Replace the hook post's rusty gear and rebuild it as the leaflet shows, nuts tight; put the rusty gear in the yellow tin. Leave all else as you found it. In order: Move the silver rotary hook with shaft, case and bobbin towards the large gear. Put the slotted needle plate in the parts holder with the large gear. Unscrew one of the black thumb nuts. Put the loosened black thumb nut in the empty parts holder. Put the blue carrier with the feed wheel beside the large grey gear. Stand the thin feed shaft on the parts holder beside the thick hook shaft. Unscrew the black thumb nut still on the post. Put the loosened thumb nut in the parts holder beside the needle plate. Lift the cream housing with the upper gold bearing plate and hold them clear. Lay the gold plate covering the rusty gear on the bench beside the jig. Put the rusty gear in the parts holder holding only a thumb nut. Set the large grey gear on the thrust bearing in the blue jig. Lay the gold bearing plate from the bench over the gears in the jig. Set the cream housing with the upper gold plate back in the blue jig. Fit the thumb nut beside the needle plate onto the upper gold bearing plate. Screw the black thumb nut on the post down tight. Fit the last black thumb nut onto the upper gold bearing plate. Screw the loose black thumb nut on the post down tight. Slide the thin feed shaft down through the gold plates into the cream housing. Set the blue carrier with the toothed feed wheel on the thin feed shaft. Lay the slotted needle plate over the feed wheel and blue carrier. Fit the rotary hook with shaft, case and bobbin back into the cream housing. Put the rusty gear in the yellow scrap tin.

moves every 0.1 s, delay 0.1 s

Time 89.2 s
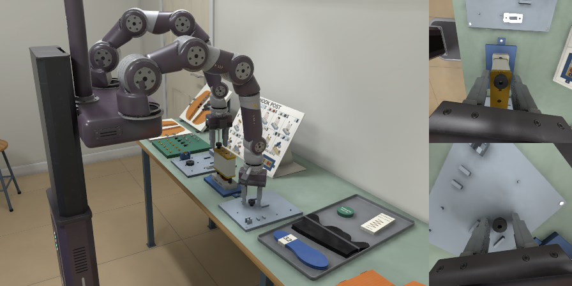C522 R534679567500600500402500520042e515555558 L503645621500600500593500536042e470527616

L499499500500500500460
L499499500500500500460
L499499500500500500469
hold
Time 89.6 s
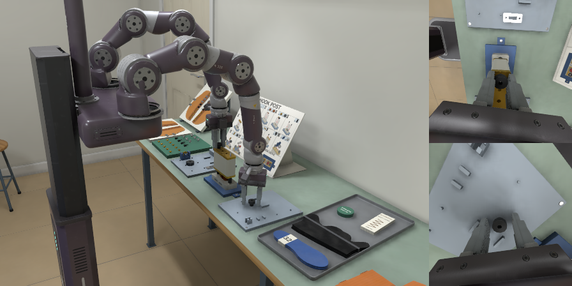C522 R534679567500600500402500520042e515555558 L504645622500600500593500536024e470527616

hold
hold
L498499500500480500500
L498499500500459500500
L498499500500449500500
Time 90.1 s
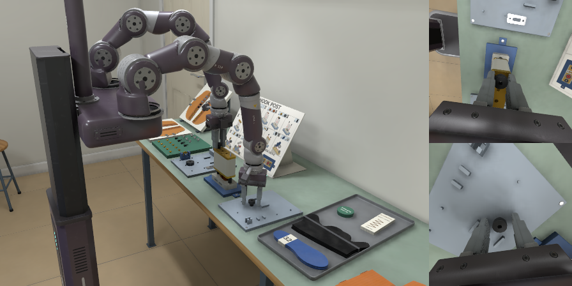C522 R534679567500600500402500520042e515555558 L504645622499600500580500560023e470527616

L498499500500449500500
L498499500500450500500
L498499499500450500500
L498499499500450500500
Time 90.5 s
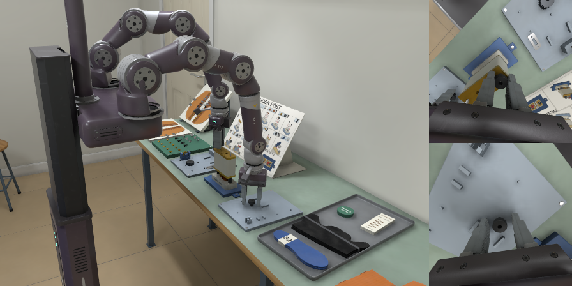C522 R534679568500600500402500520042e515555558 L504645622499600501519500598023e470527616

L498499499500449500500
L498499499500449500500
L498499499500453500500
L498499499500470500500
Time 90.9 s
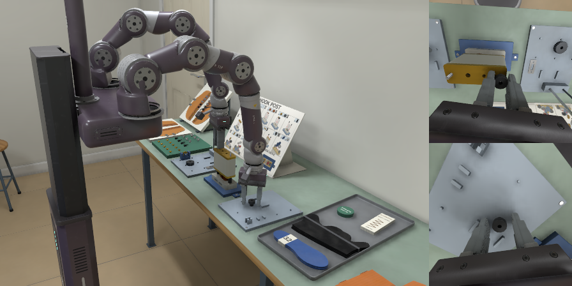C522 R534679568500600500402500519042e515555558 L504645622499600501449499586023e470527616

hold
hold
hold
L498499499500500500511
hold
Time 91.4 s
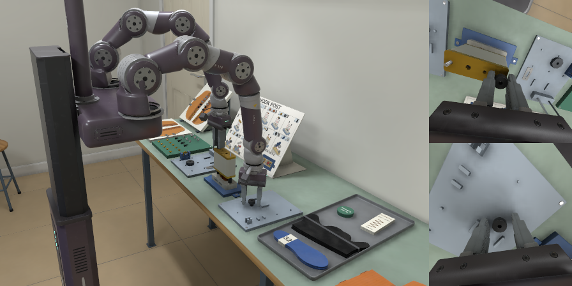C522 R534679568500600500402500520042e515555558 L504645622499600500441499580023e470527616

hold
hold
hold
hold
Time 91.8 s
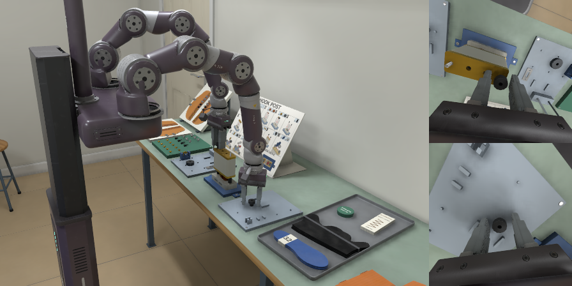C522 R534679567500600500402500520042e515555558 L503645621499600500441499580034e470527616

L497499497
L493499490
L492499485
L493499484
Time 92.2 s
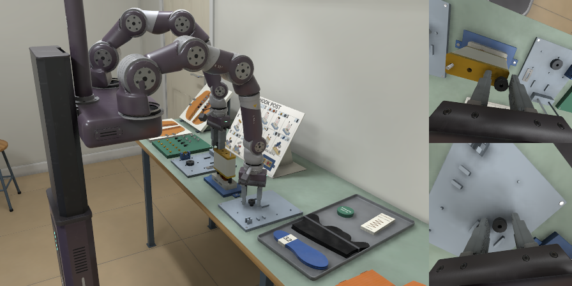C522 R534679568500600500402500520042e515555558 L502645619499600501441499580035e469526614

L498499484
L506499484
L512498487
L514499492
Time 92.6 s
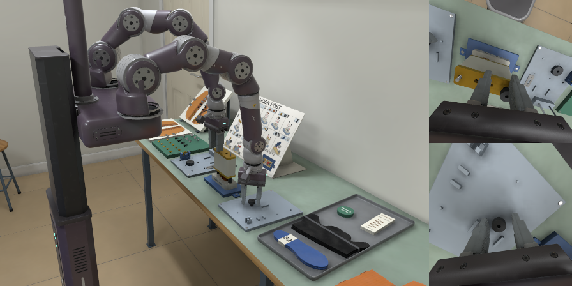C522 R534679568500600500402500520042e515555558 L502645613499600501440499580035e470527610

L515499499
L516499507
L513500511
L512499511
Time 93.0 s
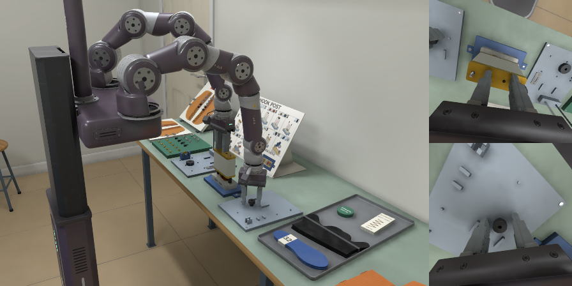C522 R534679567500600500402500520042e515555558 L508645613499600500440499580034e472529611

L509499512
L506498514
L500499516
L492499517
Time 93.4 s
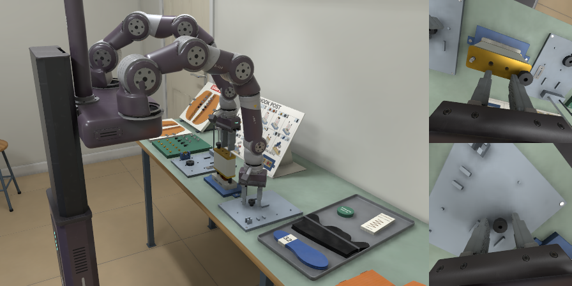C522 R534680567500600501402499520042e515555558 L513645618499600500440499580034e473531614

L485499514
L482499507
L479499499
L478499492
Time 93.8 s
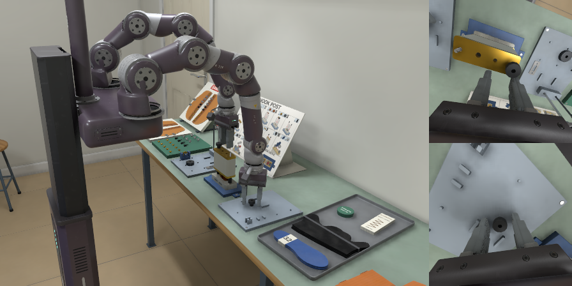C522 R534680568500600500402499519042e515555558 L510644623500600500441500581035e471528617

L481499487
L485499488
L489499488
L493500486
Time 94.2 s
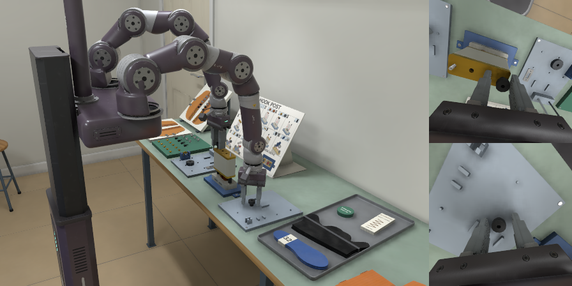C522 R534679567500600500402500519042e515555558 L502644619499600501441499580035e469526614

L498499484
L505499483
L512499486
L514499492
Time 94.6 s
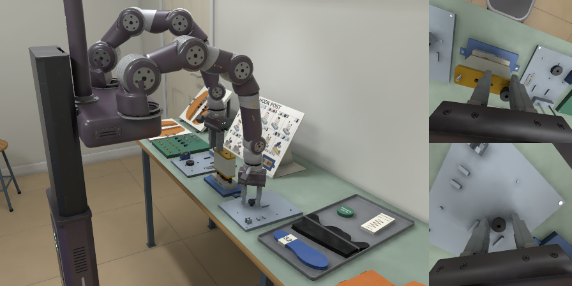C522 R534679567500600500402500520042e515555558 L502644613499600501440499580035e470527610

L514499500
L515499507
L514499510
L512499510
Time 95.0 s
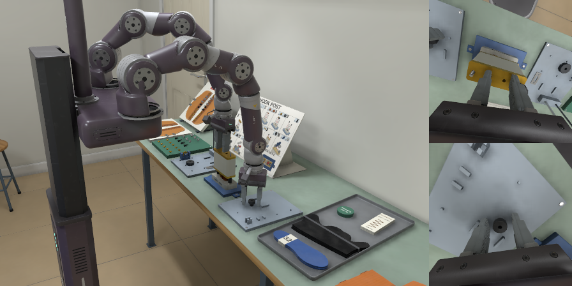C522 R534679567500600500402500520042e515555558 L508644613499600501440499580034e472529611

L509499512
L505499514
L500499515
L492499517
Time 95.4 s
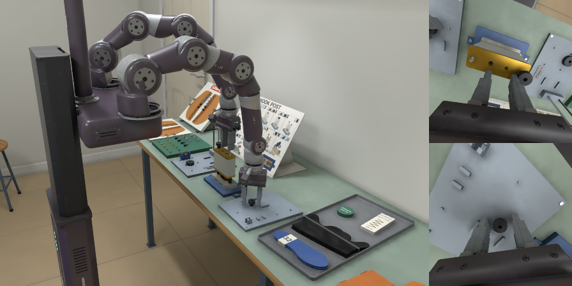C522 R534679567500600501402499520042e515555558 L513644617499600500440499580034e473531614

L486499514
L481499507
L479499500
L477500492
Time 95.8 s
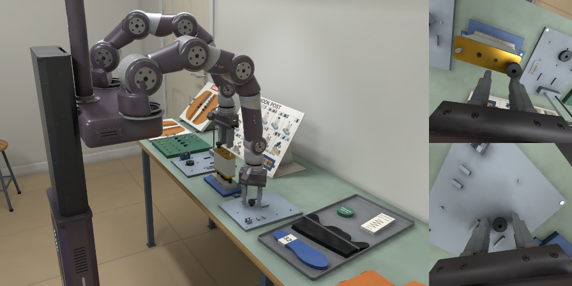C522 R534680568500600500402499519042e515555558 L510644623501600501441500581035e471528617

L481499487
L485499488
L489499488
L493500486
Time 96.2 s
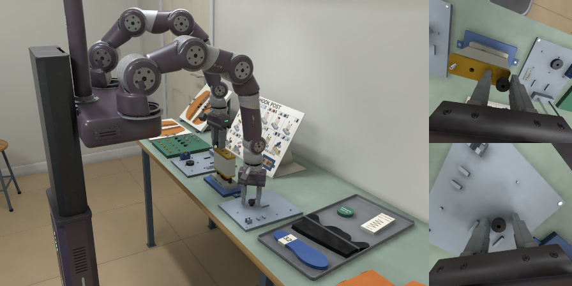C522 R534679567500600500402500519042e515555558 L502644619499600501441499580035e469526614

L498499484
L506499483
L512499486
L514499492
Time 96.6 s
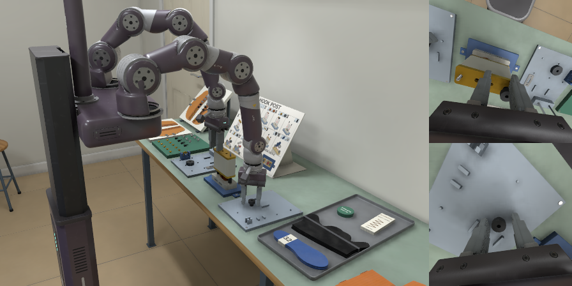C522 R534679567500600500402500520042e515555558 L502644613499600501440499580035e470526610

L514499500
L514499507
L513499510
L512499510
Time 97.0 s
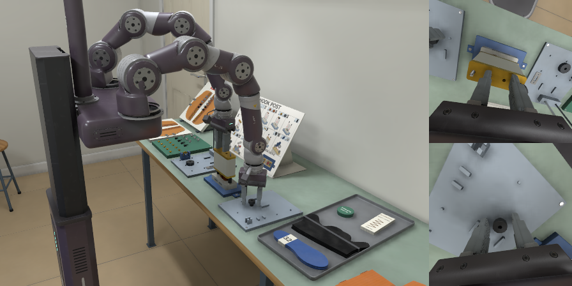C522 R534679567500600500402500520042e515555558 L508644613499600500440499580034e472529611

L510499512
L506499514
L500499516
L492499517
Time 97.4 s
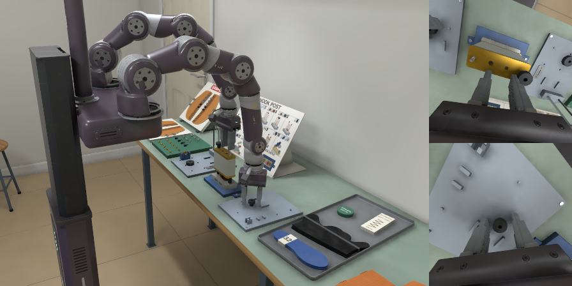C522 R534679567500600501402499520042e515555558 L513644618499600500440499580034e472530614

L485499513
L481499507
L480500500
L480501492
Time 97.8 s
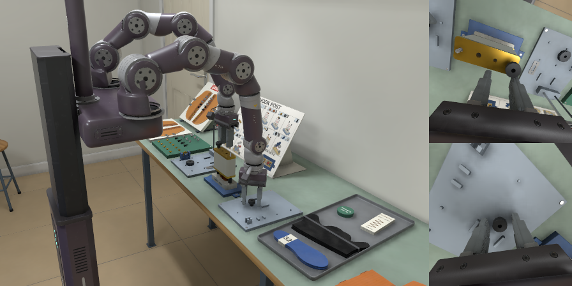C522 R534679568500600500402500519042e515555558 L509644623500600500441499581035e471528616

L487499492
L491499499
L495499504
hold
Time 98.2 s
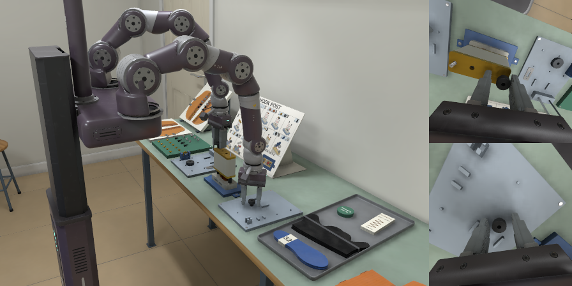C522 R534679567500600501402500520042e515555558 L504644621499600501441499581034e469527616

hold
L498499500
L498499499500500500466
hold
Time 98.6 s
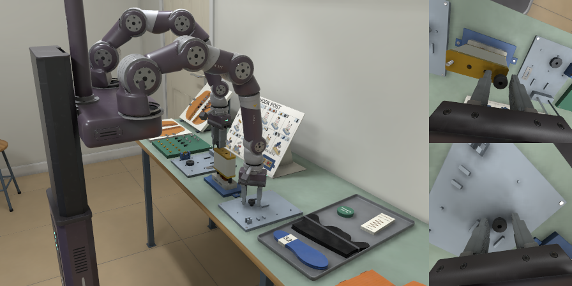C522 R534679567500600500402500520042e515555558 L503644622499600500441499580034e469526616

hold
hold
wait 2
L499497500
L499495500
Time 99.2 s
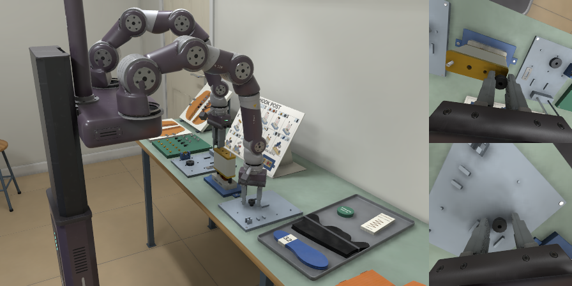C522 R534679567500600500402500520042e515555558 L503644621499600500441499580022e469526616

hold
hold
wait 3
L498499501
hold
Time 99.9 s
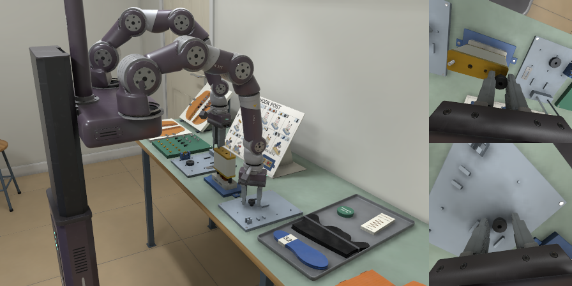C522 R534679567500600500402500520042e515555558 L503643621499600500441499580022e469526616

hold
hold
L499494500
L499488500
L499484500
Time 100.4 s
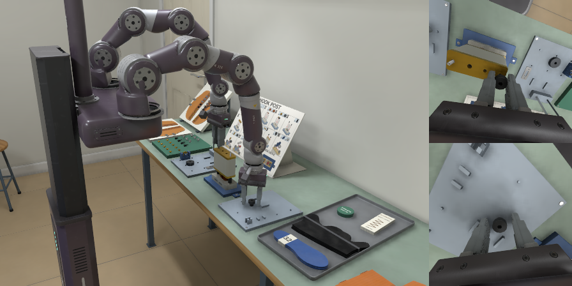C522 R534679567500600500402500520042e515555558 L503641622499600500441499580022e468524616

R499498500 L498484502
R499491500 L494486510
R499482501500499500500 L487492520
R496470504500496500500 L480505530500499500500
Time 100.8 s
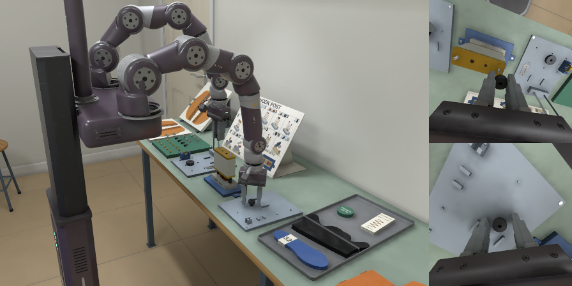C522 R534677567500600501402500519042e515552558 L502636624499600500441499581022e466519619

R493461510500491500511 L475518533500498500500
R489456518500482500500 L474533527501497500500
R486457525500475500503 L476543518501496500500
R484458528500471500500 L477548512501495500500
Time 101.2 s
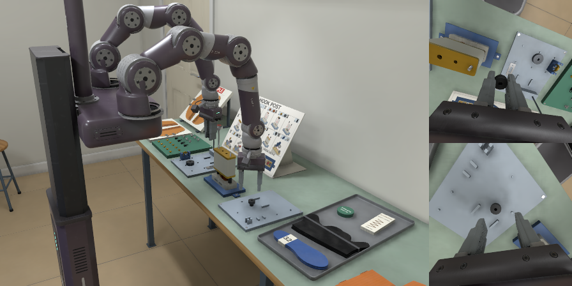C522 R531661573500600501400500501056e510536562 L492645636499600500438499579022e466527628

R483458529500471500500 L477548510501494499500
R481462532500473501500 L478548510501495499500
R479467537500477501500 L479548509500495499500
R477477541500484500500 L486541506
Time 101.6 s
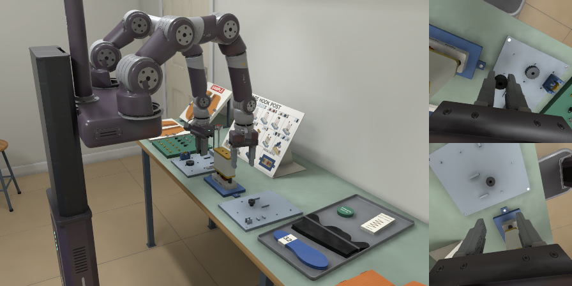C522 R524645586500600501407501463056e500523569 L484666640499600500433499574022e468544634

R475486544500491500500 L492533503
R475493545500496501500 L497522500501499500500
R477498541 L498513499
R482500530
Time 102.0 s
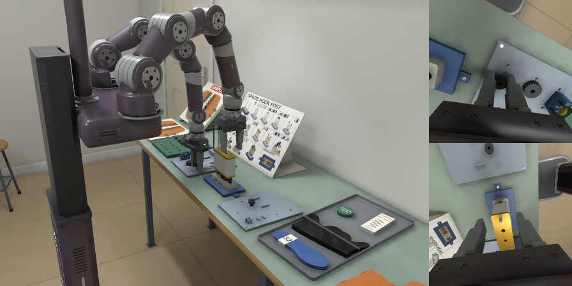C522 R514640604500600500412500452056e491522579 L481678642499600500431499572022e468554635

R488499521 L499501499500500500520
R494499510
R498500503
L500499499
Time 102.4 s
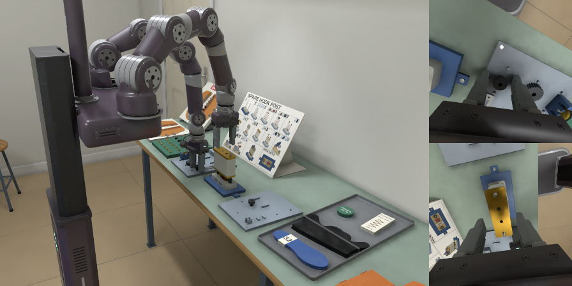C522 R510640611500600500412500452056e488523582 L481679642499600500431499572042e468554635

R499499499
hold
hold
hold
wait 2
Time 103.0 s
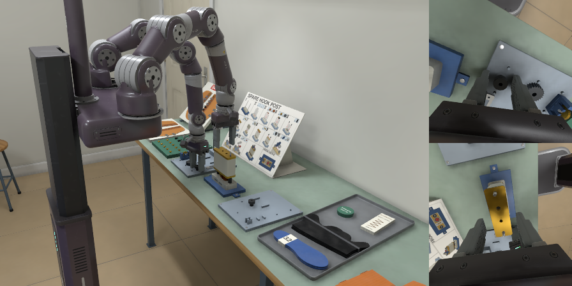C522 R510640611500600500412500452056e488523582 L481679642499600500431499572042e468554635

hold
R499499498 L500499498
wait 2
R500500499
hold
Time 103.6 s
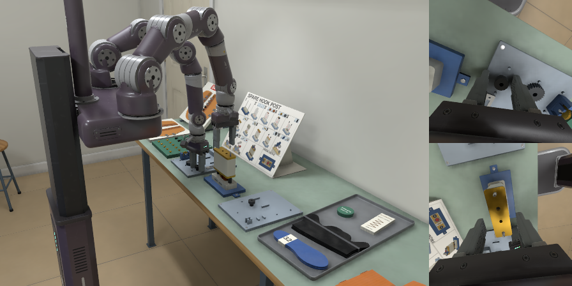C522 R510640611500600500412500452056e488523582 L481679641499600500431499572042e468554635

hold
R499506499500499499500
R499513499
R499519499
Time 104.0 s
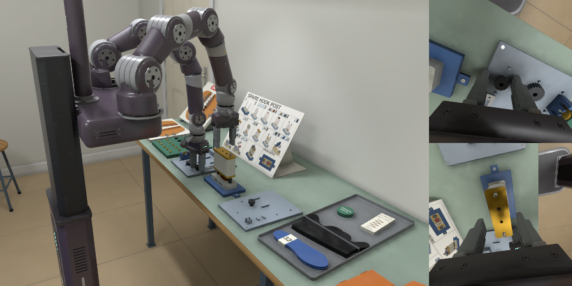C522 R510642611500600500413500451056e489526582 L481679641499600500431499572042e468554635

R500521499
R500520499
R500515500
R499508499
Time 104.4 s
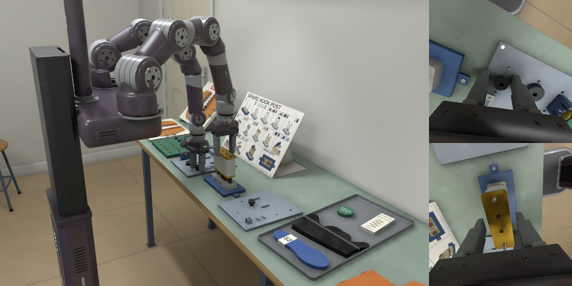C522 R510651611500600500413500451056e490533584 L481679641499600500431499572042e468554635

R499502499
hold
R499499499500500500460
R499499499500500500460
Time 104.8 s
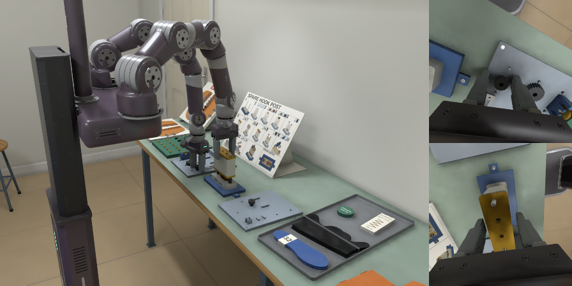C522 R510652611500600500413500451054e490533584 L481679641499600500431499572042e468554635

R499499499500500500461
hold
hold
hold
R499493499
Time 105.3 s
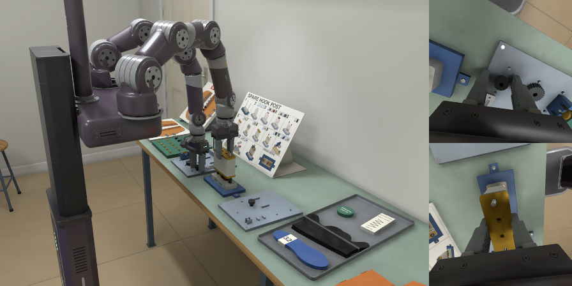C522 R510652611500600500413500451039e490533584 L481679641499600500431499572042e468554635

R499486499
R499479500
R499476500
R499473500
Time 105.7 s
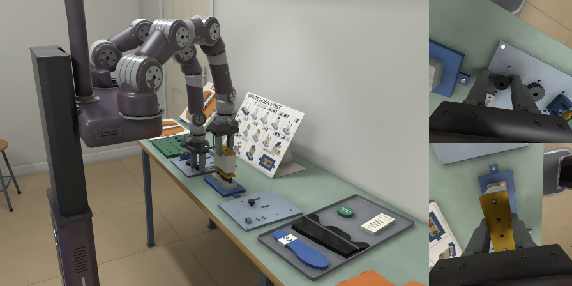C522 R510646611500600500413500451039e489528583 L481679641499600500431499572042e468554635

R500473499
R500475499
R500477499
R499477499
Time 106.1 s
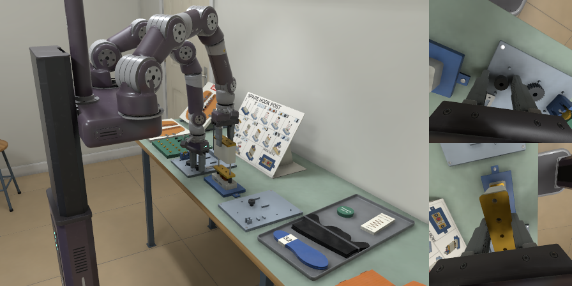C522 R510637611500600500413500451039e487521581 L481679641499600500431499572042e468554635

R499476500
R499477500
R499477499
R499476499
